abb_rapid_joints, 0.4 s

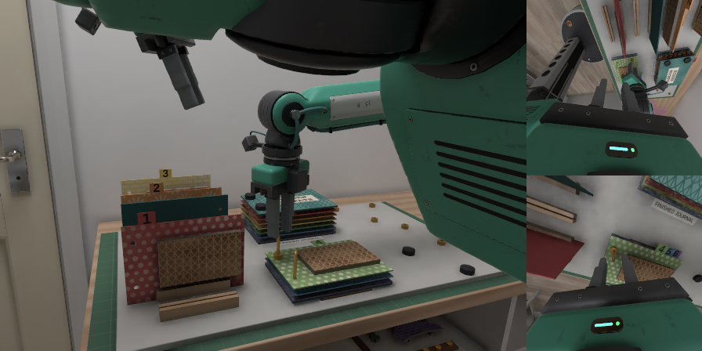R joints 78 5 -96 95 -102 84 61, 472 105 943, -1 0 -100, 50 -87 -1, 28. L joints 106 69 -93 122 119 -85 120, 437 263 1176, -14 -34 -93, 92 -40 1, 28. Torso joints 721. Base. Camera -116 355 1211, 91 -33 -26, -34 -94 2
T_ROB_R: MoveAbsJ [77.9,5.0,-96.0,95.3,-102.3,84.2,61.4], vmax, fine, tool0;
T_ROB_R: g_MoveTo 27.8;
T_ROB_L: MoveAbsJ [106.0,68.8,-93.4,121.8,119.4,-85.3,120.0], vmax, fine, tool0;
T_ROB_L: g_MoveTo 27.8;
Set_torso [720.6];
Set_base [0.0,0.0,0.0];

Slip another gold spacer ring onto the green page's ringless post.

T_ROB_R: MoveAbsJ [80.5,12.2,-93.9,102.7,-99.8,86.3,61.0], vmax, fine, tool0;
T_ROB_L: MoveAbsJ [106.0,68.7,-93.4,121.8,119.4,-85.3,120.1], vmax, fine, tool0;
